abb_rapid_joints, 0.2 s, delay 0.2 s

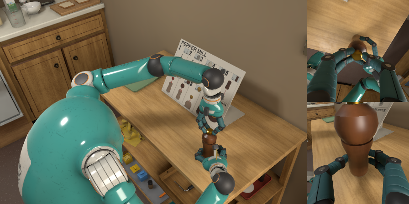R joints 40 38 12 117 93 -79 48, 486 -146 58, 26 89 -37, 96 -27 0, 41, tips 0 -29 145, 12 28 146, -12 31 146. L joints 133 17 -65 61 97 -103 -163, 491 -142 168, -1 -3 -100, 52 -86 2, 16, tips 0 18 146, 12 -15 146, -12 -17 147. Torso joints 349. Base. Camera 92 -820 960, 21 74 -64, 94 -33 -8
T_ROB_R: MoveAbsJ [40.1,38.0,12.2,116.8,92.9,-78.5,48.2], vmax, fine, tool0;
T_ROB_R: g_MoveTo 41.1;
T_ROB_R: Set_thumb [0.0,-28.9,144.8];
T_ROB_R: Set_index [11.5,27.7,146.0];
T_ROB_R: Set_middle [-11.5,31.0,146.1];
T_ROB_L: MoveAbsJ [133.4,16.6,-65.2,61.4,97.4,-102.7,-162.8], vmax, fine, tool0;
T_ROB_L: g_MoveTo 16.5;
T_ROB_L: Set_thumb [0.0,17.6,145.5];
T_ROB_L: Set_index [11.5,-15.4,146.1];
T_ROB_L: Set_middle [-11.5,-16.6,146.5];
Set_torso [348.8];
Set_base [0.0,0.0,0.0];

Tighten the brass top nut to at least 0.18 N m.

T_ROB_R: MoveAbsJ [39.9,37.8,11.9,116.2,92.6,-78.8,47.9], vmax, fine, tool0;
T_ROB_R: g_MoveTo 26.6;
T_ROB_R: Set_thumb [0.0,5.7,130.0];
T_ROB_R: Set_index [11.5,1.9,137.1];
T_ROB_R: Set_middle [-11.5,-0.9,135.2];
T_ROB_L: MoveAbsJ [133.7,16.5,-65.1,60.9,97.5,-102.9,-163.1], vmax, fine, tool0;
T_ROB_L: g_MoveTo 24.8;
T_ROB_L: Set_thumb [0.0,22.4,144.9];
T_ROB_L: Set_index [11.5,-20.5,145.9];
T_ROB_L: Set_middle [-11.5,-21.7,146.0];
